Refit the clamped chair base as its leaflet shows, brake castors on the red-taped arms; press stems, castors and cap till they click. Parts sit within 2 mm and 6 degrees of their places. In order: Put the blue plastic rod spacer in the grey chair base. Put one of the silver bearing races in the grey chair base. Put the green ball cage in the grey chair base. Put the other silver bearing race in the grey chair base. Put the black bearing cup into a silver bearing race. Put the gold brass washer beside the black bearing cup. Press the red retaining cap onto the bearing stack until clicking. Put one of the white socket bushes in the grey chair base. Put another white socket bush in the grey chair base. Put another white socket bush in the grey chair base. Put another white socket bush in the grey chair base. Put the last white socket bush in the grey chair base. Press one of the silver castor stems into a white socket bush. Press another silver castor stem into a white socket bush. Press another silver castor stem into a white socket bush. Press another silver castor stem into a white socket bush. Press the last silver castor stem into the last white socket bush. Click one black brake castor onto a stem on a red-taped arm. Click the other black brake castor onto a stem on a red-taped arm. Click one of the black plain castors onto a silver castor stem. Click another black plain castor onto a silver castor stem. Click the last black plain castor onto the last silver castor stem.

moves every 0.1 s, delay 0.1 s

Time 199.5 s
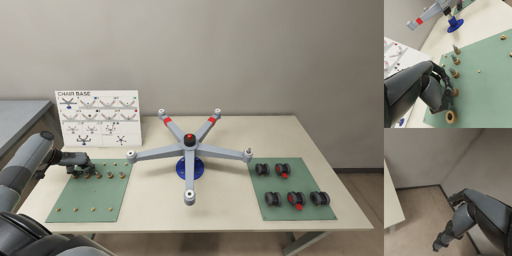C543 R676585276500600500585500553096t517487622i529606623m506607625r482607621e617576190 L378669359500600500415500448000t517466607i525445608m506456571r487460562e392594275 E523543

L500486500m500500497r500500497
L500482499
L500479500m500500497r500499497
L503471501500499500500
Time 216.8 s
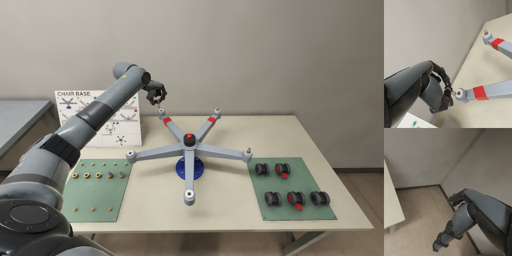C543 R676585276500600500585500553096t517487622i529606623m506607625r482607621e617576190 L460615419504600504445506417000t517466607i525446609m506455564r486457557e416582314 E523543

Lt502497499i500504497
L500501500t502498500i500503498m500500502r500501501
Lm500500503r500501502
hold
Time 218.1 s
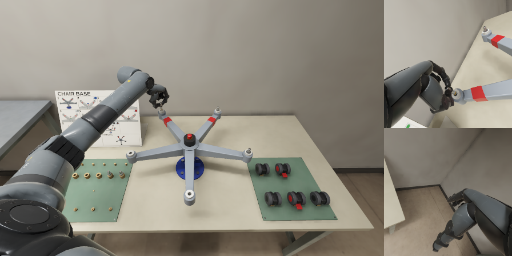C543 R676585276500600500585500553096t517487622i529606623m506607625r482607621e617576190 L461620419503600505445506417000t518467608i525446609m506455566r487459559e417584314 E523543

L500513500
L500511500
L500507500
L500502500
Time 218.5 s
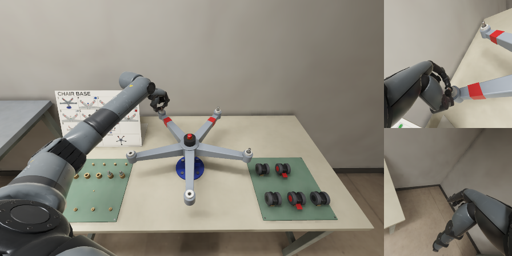C543 R676585276500600500585500553096t517487622i529606623m506607625r482607621e617576190 L461625419503600505445506417000t518467608i525446609m506455566r487459559e418586313 E523543

Lt500497498m500501501
Lt500497499
L500502500t500496499i500504498
L500505500
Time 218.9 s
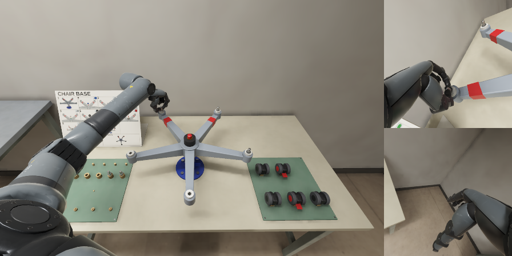C543 R676585276500600500585500553096t517487622i529606623m506607625r482607621e617576190 L461625419503600505445506417000t517467607i525446609m506456567r487459559e418586313 E523543

L500509500m500499499
L500514500t501495499i500505498m500499498r500499499
L499517500r500499498
L499517500t501494499i499506497m500500498
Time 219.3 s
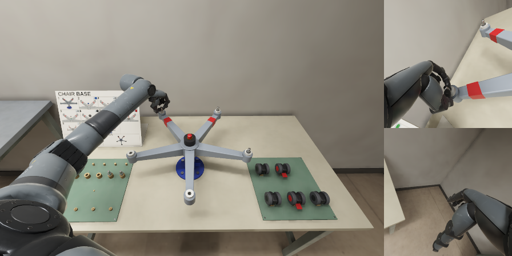C543 R676585276500600500585500553096t517487622i529606623m506607625r482607621e617576191 L461627420503600506445507417000t517466606i525446609m506455566r487458559e418587314 E523543

Lt501493498i499507496m500500498r500499498
L500509501t502493498
L499502501
L500497501
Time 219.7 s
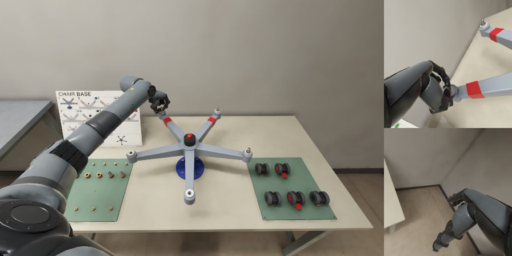C543 R676585276500600500585500553096t517487622i529606623m506607625r482607621e617576191 L461627420503600505445506417000t517466606i525446608m506455564r486457557e418587314 E523543

L500493501i499508496
L500493500
L500494500
hold
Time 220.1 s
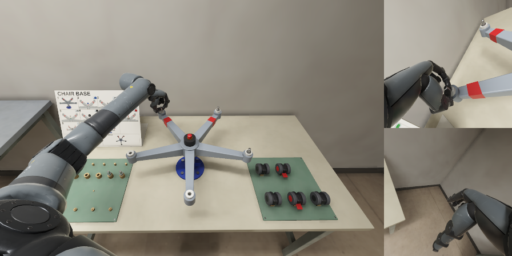C543 R676585276500600500585500553096t517487622i529606623m506607625r482607621e617576190 L461626419503600505445506417000t517466607i525446610m506455564r486457557e418586313 E523543

hold
L500495500
hold
Lt501494497i500505496
Lt500498499i500502499
Lt500501500i500499500
Li500498500
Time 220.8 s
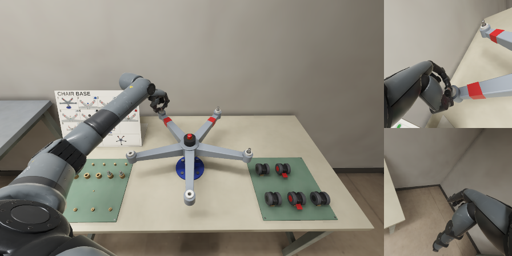C543 R676585276500600500585500553096t517487622i529606623m506607625r482607621e617576190 L461625419503600505445506417000t517467608i524447609m506455564r486457557e417586313 E523543

Lt500502499i500497500
Lt500502499i500497500
Lt500506501i501493500m500500502r500501501
Lt501506500i501491500m500501505r500501505
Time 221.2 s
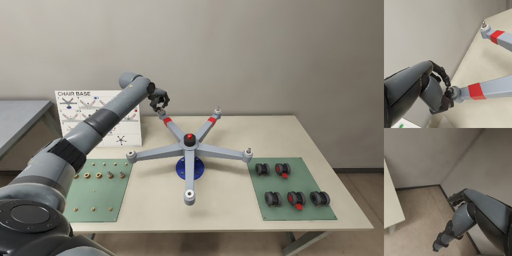C543 R676585276500600500585500553096t517487622i529606623m506607625r482607621e617576190 L461624419503600505445506417004t517469607i525443610m506455564r486457557e417586313 E523543

Lt501503500m500500506r500503507
Lm500500506r500502507
Lt500499500m500500506r500501505
Lr500500503
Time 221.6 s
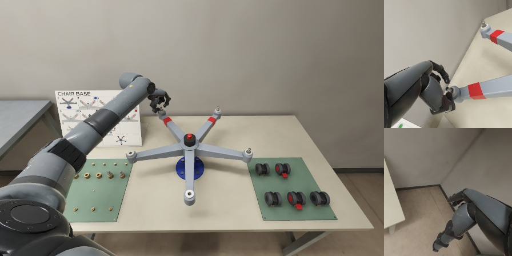C543 R676585276500600500585500553096t517487622i529606623m506607625r482607621e617576190 L461625419503600505445506417012t518473608i526435610m506456571r487460564e417586313 E523543

L500500500i500500499m500500503r500500502
hold
L500498500m500500501
L500492500
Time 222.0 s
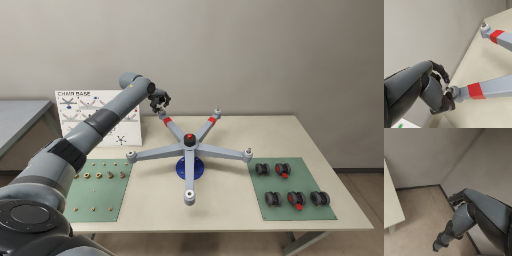C543 R676585276500600500585500553096t517487622i529606623m506607625r482607621e617576190 L461624419503600505445506417011t517473608i526435609m506456574r487460566e418586313 E523543

L500485500
L500483500
L499484500
L499490500
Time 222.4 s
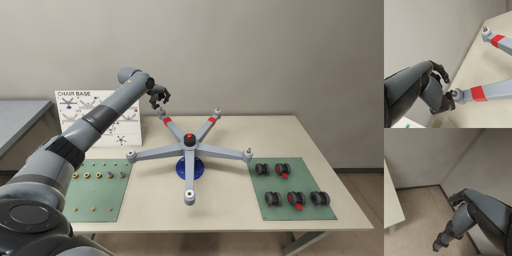C543 R676585276500600500585500553096t517487622i529606623m506607625r482607621e617576190 L461618419503600505445506417011t517473608i526435609m506456575r487460566e417584314 E523543

hold
hold
B500500501
B500500507
B500500519
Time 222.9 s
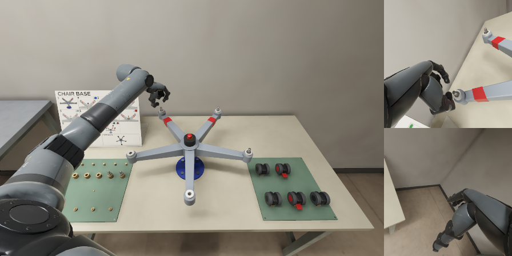C543 R676585276500600500585500553096t517487622i529606623m506607625r482607621e617576190 L461617419503600505445506417011t517473608i526435609m506456575r487460566e417583314 E523543

R499500501 L499500499 B500500534
B500500548
R498499502 L497501501 B500500558
R498499502 L497501501 B500500566
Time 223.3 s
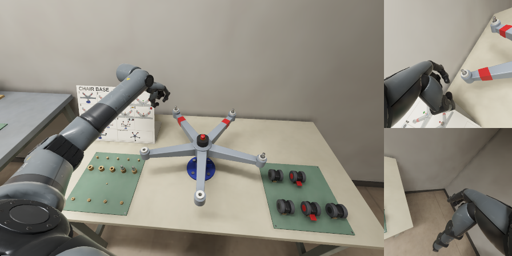C543 R676585277500600500585500553096t517487622i529606623m506607625r482607621e617576190 L461617419503600505445506417011t517473608i526435609m506456575r487460566e416583314 E523543

B500500571
L499499499 B500500575
B500500575
B500500573
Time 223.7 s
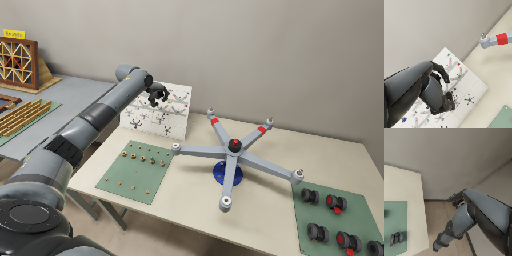C543 R676585277500600500585500553096t517487622i529606623m506607625r482607621e617576190 L460617419503600505445506417011t517473608i526435609m506456575r487460566e416583314 E523543

B500500569
B500500563
B499500552
R501500499 B499500541
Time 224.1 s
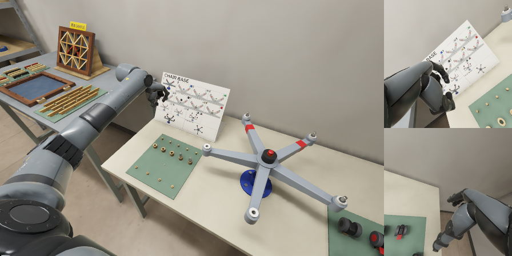C543 R676585277500600500585500553096t517487622i529606623m506607625r482607621e618576190 L460617419503600505445506417011t517473608i526435609m506456575r487460566e416583314 E523543

R501500498 L502499499 B500500528
R501500498 B500500515
R502501498 L504500500
L503500500
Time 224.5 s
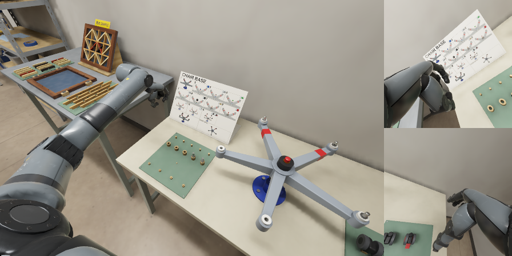C543 R676585276500600500585500553096t517487622i529606623m506607625r482607621e618576190 L461617419503600505445506417011t517473608i526435609m506456575r487460566e417583314 E523543

hold
hold
hold
hold
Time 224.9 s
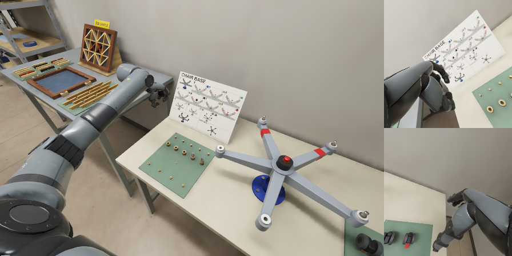C543 R676585276500600500585500553096t517487622i529606623m506607625r482607621e617576190 L461617419503600505445506417011t517473608i526435609m506456575r487460566e417583314 E523543

hold
hold
E492500
E468500
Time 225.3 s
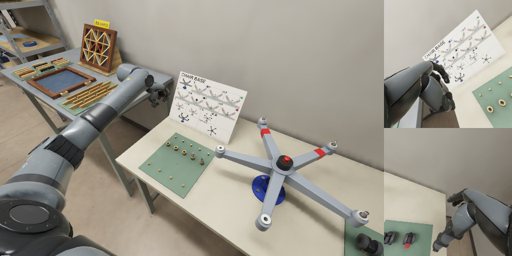C543 R676585277500600500585500553096t517487622i529606623m506607625r482607621e618576191 L460617419503600505446506416011t517473608i526435609m506456575r487460566e416583314 E523543

E435500
E406500
E395500
E404500
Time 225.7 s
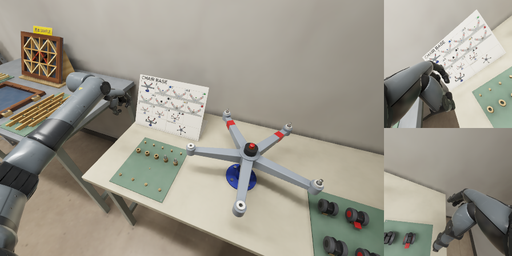C543 R650585333500600500562500578096t517487622i529606623m506607625r482607621e624576232 L400617396501600506476506403011t517473608i526435609m506456575r487460566e393583282 E503543

E433500
hold
hold
hold
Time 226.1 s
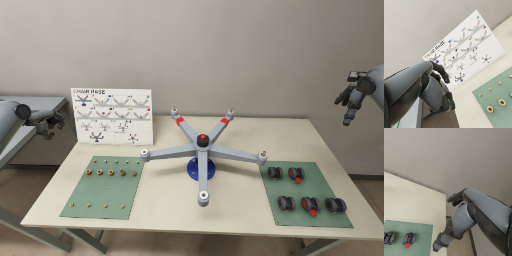C543 R623585365500600500543500590096t517487622i529606623m506607625r482607621e620576260 L364617369500600506499506400011t517473608i526435609m506456575r487460566e384583256 E490543

hold
hold
hold
L507500499
L515502498
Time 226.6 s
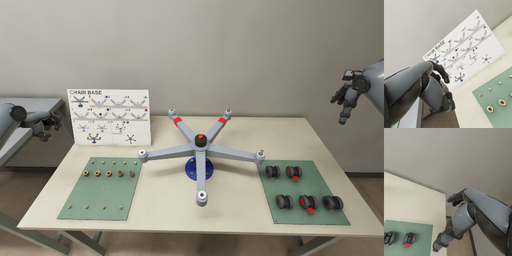C543 R622585365500600500543500590096t517487622i529606623m506607625r482607621e620576261 L365617368500600506499506400011t517473608i526435609m506456575r487460566e384584255 E490543

L525508497
L535514496
L543520494499500500500
L547523494498500500500
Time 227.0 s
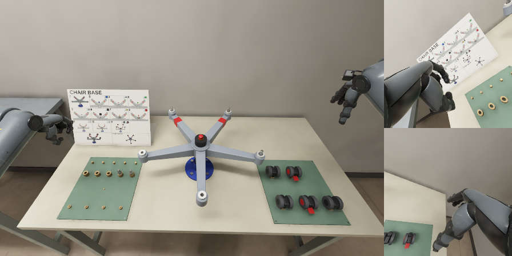C543 R622585365500600500543500590096t517487622i529606623m506607625r482607621e620576261 L379623366500600505499505400011t517473608i526435609m506456575r487460566e385589252 E490543

L548525494
L549526494499500499500
L549527494498500499500
L547527495
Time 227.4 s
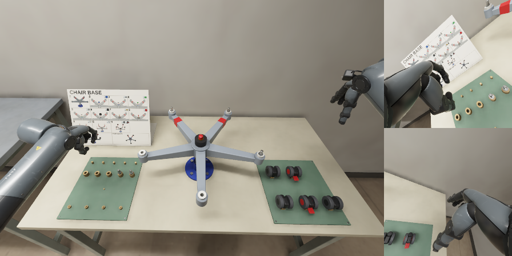C543 R622585365500600500543500590096t517487622i529606623m506607625r482607621e620576261 L400634364500600503500503400011t517473608i526435609m506456575r487460566e390597250 E490543

L547529495499500500500
L545531494498500500500
L542534494
L537536495
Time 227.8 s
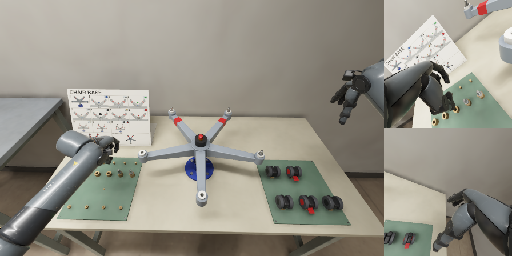C543 R622585365500600500543500590096t517487622i529606623m506607625r482607621e619576261 L420648361500600500500500400011t517473608i526435609m506456575r487460566e398606249 E490543

L527534497
L517531498
L508524499
L502515499500500500500
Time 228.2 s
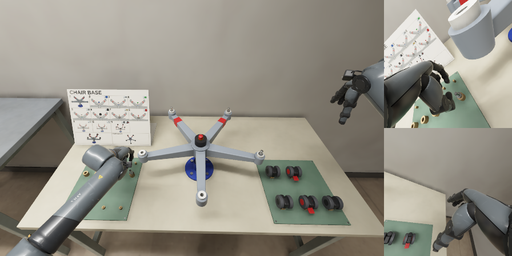C543 R622585365500600500543500590096t517487622i529606623m506607625r482607621e619576261 L428661360500600500500500400011t517473608i526435609m506456575r487460566e405610249 E490543

L500507500
hold
L500500500
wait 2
L499504499
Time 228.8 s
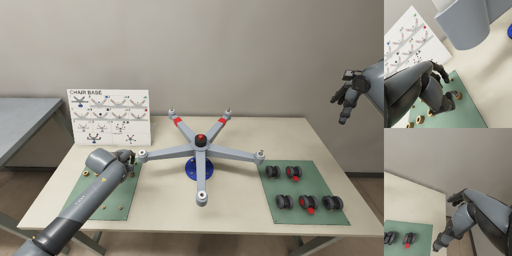C543 R622585365500600500543500590096t517487622i529606623m506607625r482607621e619576261 L428663360500600500500500400011t517473608i526435609m506456575r487460566e405611249 E490543

L498509498
L498512498
L499513499
L500511500
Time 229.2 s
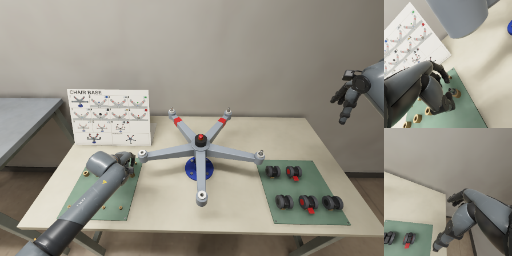C543 R622585365500600500543500590096t517487622i529606623m506607625r482607621e620576261 L427668360500600500500500400011t517473608i526435609m506456575r487460566e406612249 E490543

L500508500
hold
hold
L500500500
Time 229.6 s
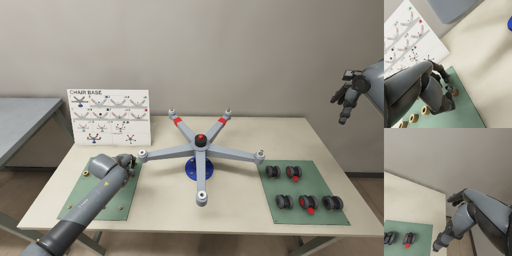C543 R622585365500600500543500590096t517487622i529606623m506607625r482607621e620576261 L427670360500600500500500400011t517473608i526435609m506456575r487460566e407612249 E490543

hold
Lt500497500i500502500
Lt500495500i500504500
Li500504500
Li500505500
Li500505500
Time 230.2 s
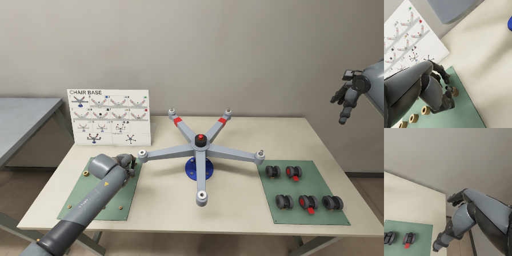C543 R622585365500600500543500590096t517487622i529606623m506607625r482607621e620576261 L427670360500600500500500400005t517469608i525439609m506456575r487460566e407612249 E490543

Lt500499500i500505500
Lt500498500i500505500
Lt500497500i500505500
Lt500499500i500505500
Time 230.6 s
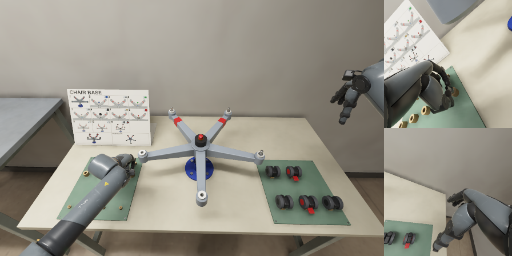C543 R622585365500600500543500590096t517487622i529606623m506607625r482607621e619576261 L427670360500600500500500400001t517467608i525444609m506456575r487460566e407612249 E490543

Lt500499499i500501499
Lt501496497i500502497m500500498r500500498
Lt501493496i500504496m500500497r500500497
Lt501494497i500504497
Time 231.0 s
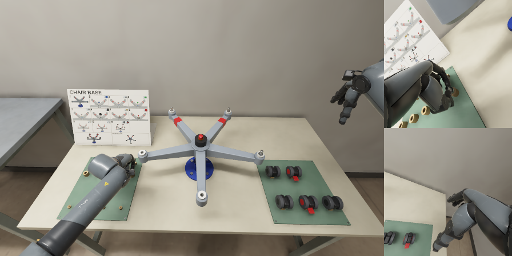C543 R622585365500600500543500590096t517487622i529606623m506607625r482607621e620576261 L427670360500600500500500400000t517467607i525445608m506456574r487460566e407612249 E490543

Lt501494498i500506498m500500497r500500497
L500498499m500500497r500500497
L500492499m500500497
L500486500m500500497r500500497e493495501
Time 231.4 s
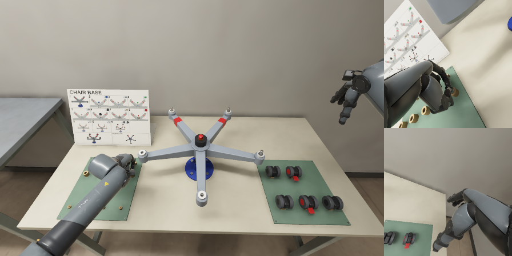C543 R622585365500600500543500590096t517487622i529606623m506607625r482607621e619576261 L427669360500600500500500400000t517466607i525445609m506456570r487460562e406612248 E490543

L500482500
L500479499m500500497r500499497
L500470499
L501460500501501500500
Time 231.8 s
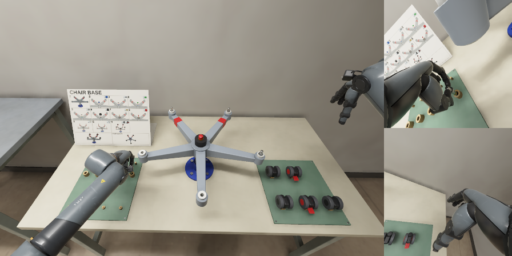C543 R622585365500600500543500590096t517487622i529606623m506607625r482607621e620576261 L428661359500600500500500400000t517466607i525446609m506456567r487459559e403610248 E490543

L503452500501502500500m500500497r500499498
L505448499501502500500
L508445498501502500500
L512446496501502500500
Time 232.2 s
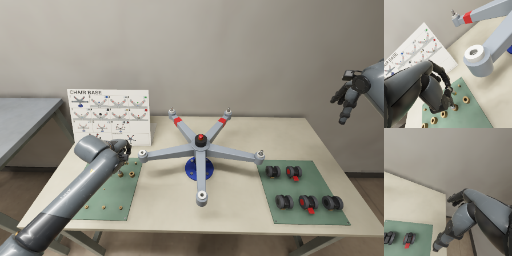C543 R622585365500600500543500590096t517487622i529606623m506607625r482607621e620576261 L429640359500600503498503400000t517466607i525446609m506456564r487458557e399606250 E490543

L518450495501502500500
L524457494501502500500
L530466493
L533477492501501500500
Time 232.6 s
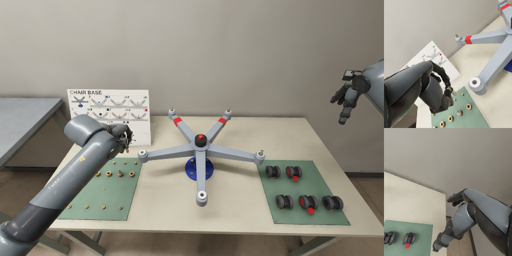C543 R622585365500600500543500590096t517487622i529606623m506607625r482607621e620576261 L438619357500600505495505400000t517466607i525446609m506456563r487458556e399603255 E490543

L530486493e506499510
L523493494500501500500
L514501496
L505507499500501499500
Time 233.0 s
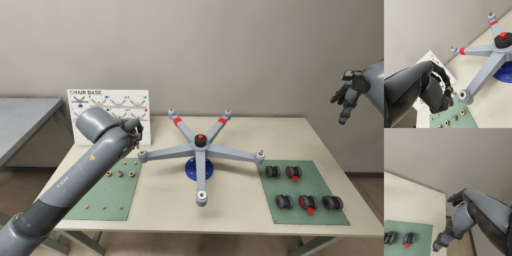C543 R622585365500600500543500590096t517487622i529606623m506607625r482607621e619576261 L450614354500600506493506400000t517466607i525446609m506456563r487458556e401604258 E490543

L501506500
hold
hold
hold
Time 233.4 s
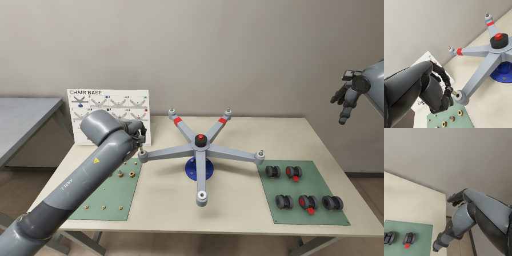C543 R622585365500600500543500590096t517487622i529606623m506607625r482607621e619576261 L451616354500600506493506400000t517466607i525446609m506456563r487458556e402604258 E490543

hold
L499505499502500500500i500506496m500499500r500499500
L499508499503500499500
L499509499502500499500
L499508500
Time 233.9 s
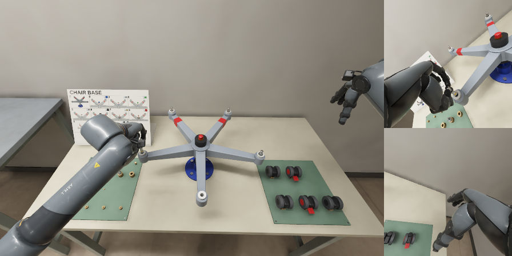C543 R622585365500600500543500590096t517487622i529606623m506607625r482607621e620576261 L450619354501600509493509401000t517466607i525446609m506455563r486457556e402605255 E490543

L500511500
L500512500
L500513500
L500512500
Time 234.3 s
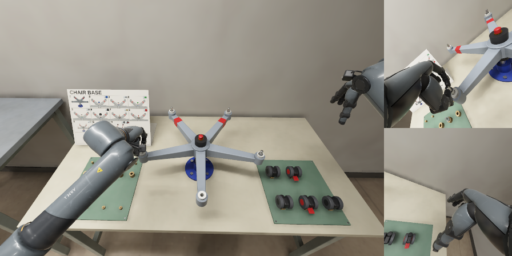C543 R622585365500600500543500590096t517487622i529606623m506607625r482607621e619576261 L450624354501600509493509401000t517466607i525446609m506455563r486457556e402607253 E490543

L500507499
hold
L500501500
hold
Li500507495
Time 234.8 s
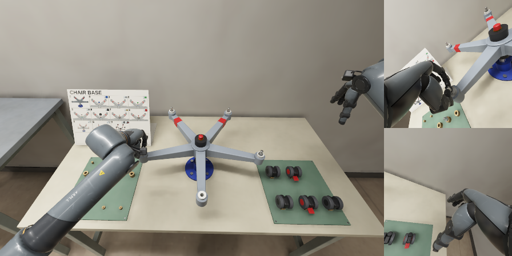C543 R622585365500600500543500590096t517487622i529606623m506607625r482607621e619576261 L450626354501600509493509401000t517466607i525446609m506455563r486457556e402607253 E490543

L500505500t502494498
L500509500
L500514499
L500518499
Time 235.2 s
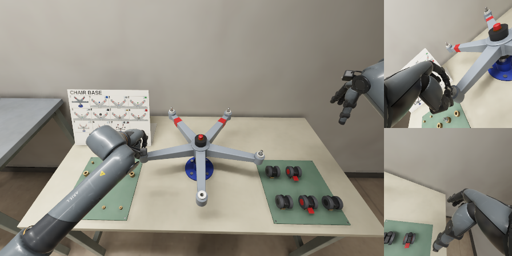C543 R622585365500600500543500590096t517487622i529606623m506607625r482607621e619576261 L450627355501600510493510401000t517466606i525445607m506455563r486457556e402608252 E490543

L500516500t501493498i499507498
L500514500
L500507500
L500500500
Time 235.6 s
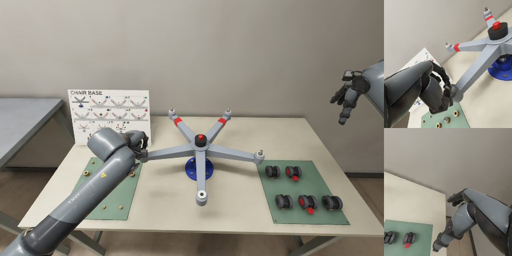C543 R622585365500600500543500590096t517487622i529606623m506607625r482607621e619577261 L450627355502600510493510401000t517465605i525445608m506455563r486457556e402608253 E490543

L500496500
L500493500
L500492500
Lt502491497i499508495
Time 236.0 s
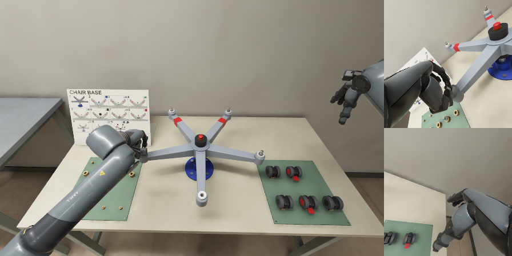C543 R622585365500600500543500590096t517487622i529606623m506607625r482607621e620576261 L450626354501600508493508401000t516466607i525446610m506455563r486457556e402607252 E490543

hold
Li499509495
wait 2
Lt502493497i500506496
Lt501497499i500502499
Lt500501500i500499500
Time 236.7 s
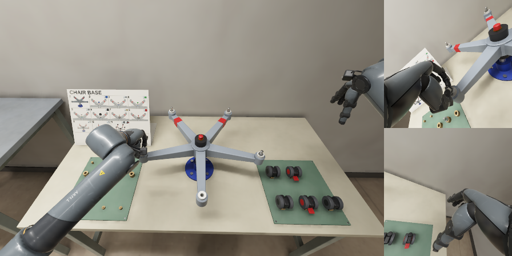C543 R622585365500600500543500590096t517487622i529606623m506607625r482607621e620576261 L450626354501600509493509401000t516466609i525446610m506455563r486457556e402607252 E490543

Li500498500
Lt500502499i500498499
Lt500502499i500497499
Lt501505499i501493499m500500502r500501502
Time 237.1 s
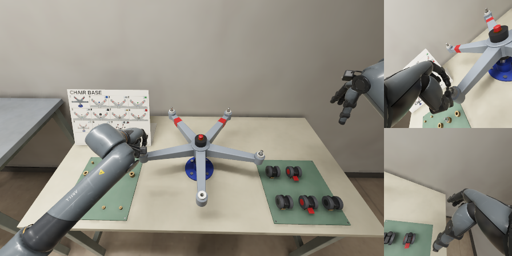C543 R622585365500600500543500590096t517487622i529606623m506607625r482607621e619576261 L450625354501600509493509401003t516468608i525444610m506455563r486457556e402607253 E490543

Lt501507499i501490499m500501506r500501505
Lt501504500i501493500m500502507r500503507
Li500496500m500501507r500502507
Lt500499500m500500506r500501505
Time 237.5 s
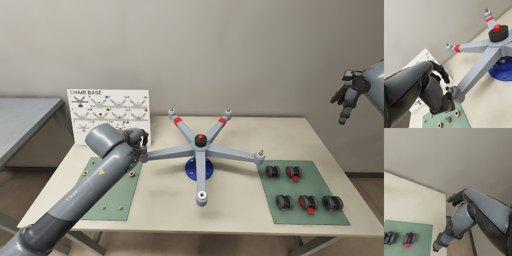C543 R622585365500600500543500590096t517487622i529606623m506607625r482607621e619576261 L450625354501600509493509401011t517474608i526435609m506457570r487460563e402607253 E490543

Lr500500503
Lr500500502
hold
L500498500m500500501
L500492500
